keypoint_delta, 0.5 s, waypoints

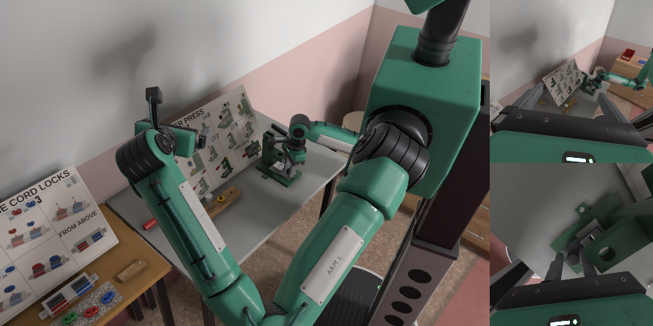R 177 1037 1082, -9 99 -4, -31 1 95, 33. L -135 512 671, 13 39 91, 98 10 -19, 110. Base. Camera 1081, 0 68 74, 100 -1 0

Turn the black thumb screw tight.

R497488504552500520482500447 L500500500 B500500500
